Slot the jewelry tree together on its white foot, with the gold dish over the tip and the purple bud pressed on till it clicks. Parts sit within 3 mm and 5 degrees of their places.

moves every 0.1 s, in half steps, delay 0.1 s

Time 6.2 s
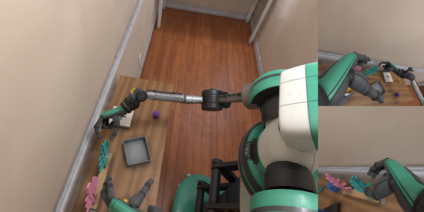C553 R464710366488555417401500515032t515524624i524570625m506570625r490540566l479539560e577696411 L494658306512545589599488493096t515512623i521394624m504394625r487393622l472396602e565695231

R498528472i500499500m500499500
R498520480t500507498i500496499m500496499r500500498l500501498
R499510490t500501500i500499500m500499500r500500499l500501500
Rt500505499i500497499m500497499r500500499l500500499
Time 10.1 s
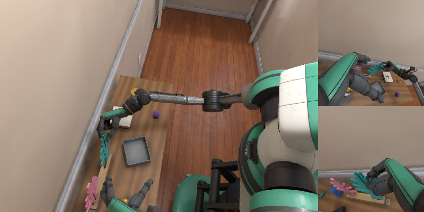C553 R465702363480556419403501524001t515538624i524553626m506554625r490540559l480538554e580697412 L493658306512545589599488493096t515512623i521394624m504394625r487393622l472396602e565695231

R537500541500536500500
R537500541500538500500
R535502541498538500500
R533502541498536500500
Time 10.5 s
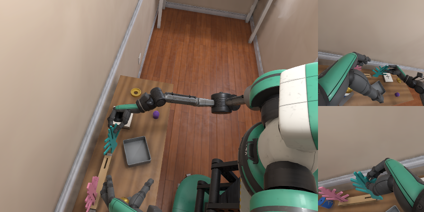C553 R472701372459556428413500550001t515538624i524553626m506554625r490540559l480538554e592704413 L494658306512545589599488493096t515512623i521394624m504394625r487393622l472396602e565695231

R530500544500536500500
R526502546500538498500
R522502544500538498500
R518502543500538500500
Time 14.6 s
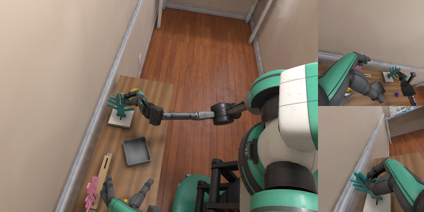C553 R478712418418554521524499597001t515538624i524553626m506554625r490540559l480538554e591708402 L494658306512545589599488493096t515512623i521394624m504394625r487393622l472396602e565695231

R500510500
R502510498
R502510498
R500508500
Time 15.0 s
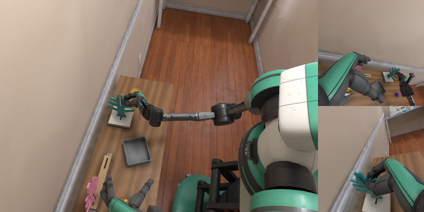C553 R478714417418554521524499597001t515538624i524553626m506554625r490540559l480538554e592708401 L494658306512545589599488493096t515512623i521394624m504394625r487393622l472396602e565695231

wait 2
R502500500t501511496i498494498m500495498l499500500
Rt500504499i499498499m500498499l499500500
R504498500t500499500i500501500m500501500l501500500
R506496500t500499500i500501500m500501500l501500500
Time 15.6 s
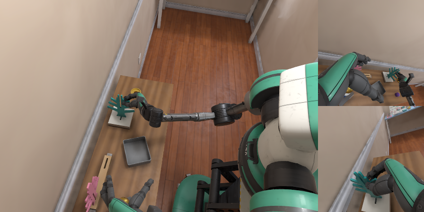C553 R478715417418554521524499597002t515537624i524554626m506555625r490540559l479538554e592708401 L494658306512545589599488493096t515512623i521394624m504394625r487393622l472396602e565695231

R514490497t500498500i500502500m500502500
R524482494t500498500i500502500m500502500
R539474489t500495500i500507500m500506500r500500501l500500501
R549468484502496500500t500489500i500514500m500511500r500500503l500500503
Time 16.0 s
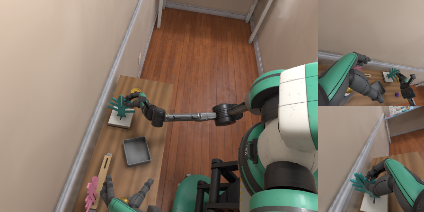C553 R481713417418554521524500597007t515535624i524556626m506557625r490540559l479538554e594709402 L493658306512545589599488493096t515512623i521394624m504394625r487393622l472396602e565695231

R544468470502486500500t500487500i500515499m500514500r500500504e538506517
R532472453500476500500t500491500m500510500r500500504e536502519
R516480445500470500500r500501503l500500501e530500518
R501488442500466500500r500500502l500500501e521498516
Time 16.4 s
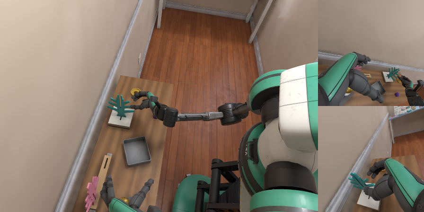C553 R490707410417554513515499599033t515523624i524571625m506571625r490540563l479538557e602710404 L494658306512545589599488493096t515512623i521394624m504394625r487393622l472396602e565695231

R495492440500462500500r500500502e518498519
R493494442500462500500l501501501e514496519
R493494442500462500500e510494519
R493492442500462500500l500501501e506492520
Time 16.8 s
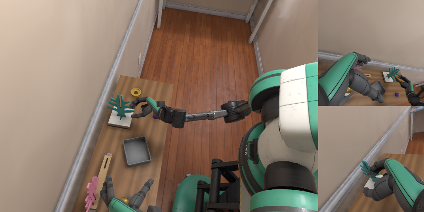C553 R490705396416554490488499599036t515521624i524573625m506572625r490540565l479538558e606710408 L493658306512545589599488493096t515512623i521394624m504394625r487393622l472396602e565695231

R489492441500462500500e500492520
R485492441500462500500l500500501e492490521
R481492443500462500500e486488519
R479492443500462500500e480486520
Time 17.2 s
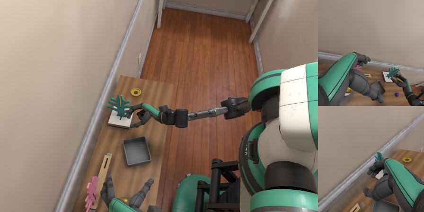C553 R488703382423554468461499592036t515521624i524573625m506572625r490540566l479539559e605708412 L494658306512545589599488493096t515512623i521394624m504394625r487393622l472396602e565695231

R475492444500462500500
R471492444500462500500
R466490447500462500500
R461492445500462498500
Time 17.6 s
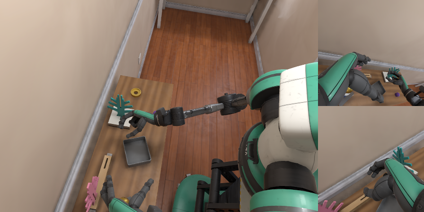C553 R483702369435554447437499577036t515521624i524573625m506572625r490540566l479539559e600705415 L494658306512545589599488493096t515512623i521394624m504394625r487393622l472396602e565695231

R459492445500462498500
R457492445500462500500e443466511
R453492446500462500500e437460509
R451492446500464500500e434456501
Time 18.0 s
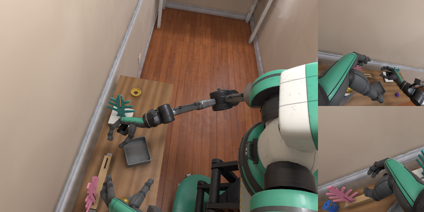C553 R475700356453555431417499556036t515521624i524573625m506572625r490540566l479539559e589699417 L494658306512545589599488493096t515512623i521394624m504394625r487393622l472396602e565695231

R449492446500464500500e431454494
R451492446500464500500
R453500446500466500500
R458508447500470500500
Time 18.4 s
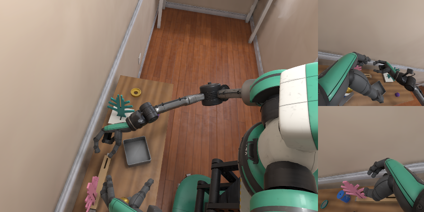C553 R465699343473555421405499532036t515521624i524573625m506572625r490540566l479539559e574690416 L494658306512545589599488493096t515512623i521394624m504394625r487393622l472396602e565695231

R470520452500480500500
R481530459500490500500
R489532469500496500500
R494526478500498500500
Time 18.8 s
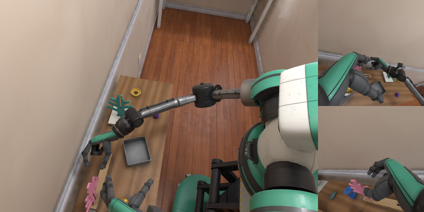C553 R459703333487555417401500516036t515521624i524573625m506572625r490540566l479539559e565685408 L493658306512545589599488493096t515512623i521394624m504394625r487393622l472396602e565695231

R497516490
R500506498
hold
hold
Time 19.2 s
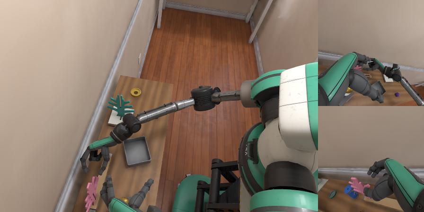C553 R458707330488554417401500515036t515521624i524573625m506572625r490540566l479539559e564685405 L493658306512545589599488493096t515512623i521394624m504394625r487393622l472396602e565695231

R499512488t500502500i499498500m500497500
R498524474t500505500i499496500m500495500
R497532466i500496500m500495500
R495530468502502498500t500504500i500496500m500495500
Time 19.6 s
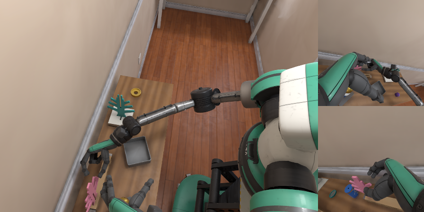C553 R458710327488555417401500515032t515523624i523571625m506570625r490540566l479539559e563686403 L494658306512545589599488493096t515512623i521394624m504394625r487393622l472396602e565695231

R496526474t500504500i500496500
R499518482t500502500i500499500m500499500
R501510490t501507499i500497500m500496499r500501498l500501499
Rt500501500i500500501m500499500r499500500l500501500
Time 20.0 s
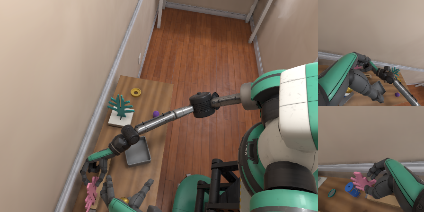C553 R457715322488555418401501515023t515528624i524566625m506565625r490540566l479539559e562687398 L493658306512545589599488493096t515512623i521394624m504394625r487393622l472396602e565695231

R500500500t500505499i500497500m500497499r500500499l500500499
Rt500498501i500499500m500502501r500500501l500499501
Rt500500501i500496500m500498501
Rt500502501i500495500m500496501
Rt500505500i500494500m500494500
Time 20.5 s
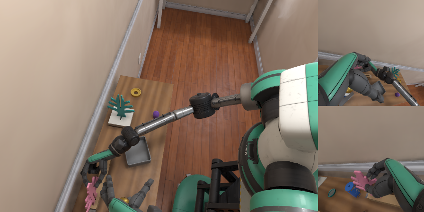C553 R457716321487555418401501515018t515530624i524564626m506564626r490540566l478539560e562687397 L494658306512545589599488493096t515512623i521394624m504394625r487393622l472396602e565695231

Rt500506500i500494500m500494500
Rt500506500i500494500m500494500
Rt500505500i500494500m500494500
Rt500502499m500498499
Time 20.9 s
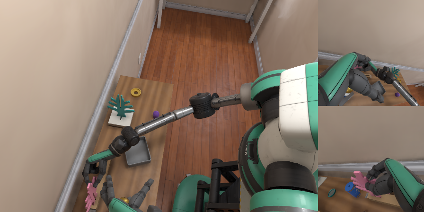C553 R457716321487555418401501515005t515536625i524556626m506556626r490540566l478539560e562687397 L494658306512545589599488493096t515512623i521394624m504394625r487393622l472396602e565695231

Rt500507497i499497498m500497497l500501499
Rt501514495i498495497m499494496r500500497l501500497
Rt502518493i498494496m499493496l501501497
Rt502516494i499493497r500500497
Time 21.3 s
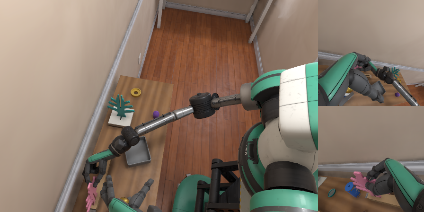C553 R457716321487555418401501515002t515537624i523554625m506555625r490540565l479539559e562687397 L494658306512545589599488493096t515512623i521394624m504394625r487393622l472396602e565695231

Rr500500497l501501497
hold
Rr500500497l500500498
Rr500500497l500500498
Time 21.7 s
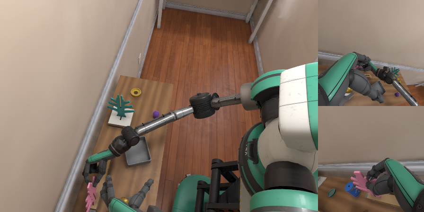C553 R457716321487555418401501515001t515538624i524554625m506555625r490540561l479540555e562687397 L494658306512545589599488493096t515512623i521394624m504394625r487393622l472396602e565695231

Rl501498500
hold
hold
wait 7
R500484500
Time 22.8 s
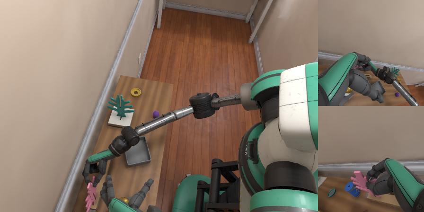C553 R457716321487555418401501515001t515538624i524554625m506555625r491540559l480538554e562687397 L494658306512545589599488493096t515512623i521394624m504394625r487393622l472396602e565695231

R500470502
R500454502
R502444506
R504436524e497482532
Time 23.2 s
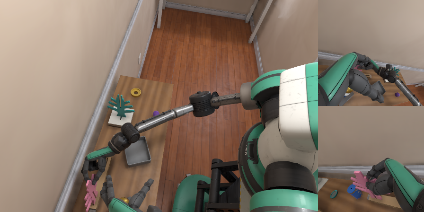C553 R457709321487555418401500516001t515538624i524554625m506555625r491540559l480538554e562686398 L493658306512545589599488493096t515512623i521394624m504394625r487393622l472396602e565695231

R508436544
R511444567
R515454585
R516460595
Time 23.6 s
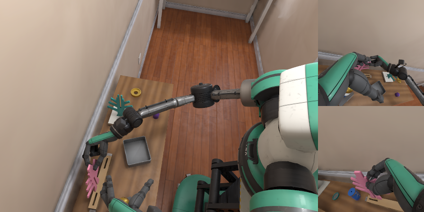C553 R459696333487556418401501516001t515539624i524554625m506555625r491540559l480538554e563683407 L493658306512545589599488493096t515512623i521394624m504394625r487393622l472396602e565695231

R516460597
R516460597
R516460597e529478556
R516462597
